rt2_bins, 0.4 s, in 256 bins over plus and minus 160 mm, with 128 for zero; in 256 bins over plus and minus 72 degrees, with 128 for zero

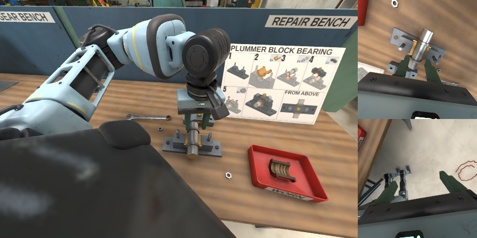R 309 -381 255, 0 0 -100, 0 -100 0, 110. L 389 196 119, 0 -1 -100, -77 64 -1, 40. Base. Head 46 47. Camera 184 57 404, 47 50 -73, 72 -69 0

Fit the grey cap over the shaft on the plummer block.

0 128 128 128 128 128 128 0 167 150 122 129 128 197 161 128 128 128 128 128
